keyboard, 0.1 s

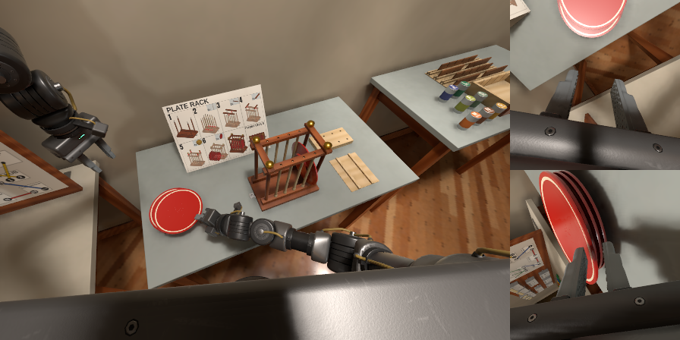R -204 743 277, -76 56 33, 51 83 -23, 20. L -412 447 330, 0 100 0, -38 1 -92, 40. Base. Head -4 56. Camera 1580, 0 83 56, 100 0 0

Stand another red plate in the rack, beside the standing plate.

R> z2
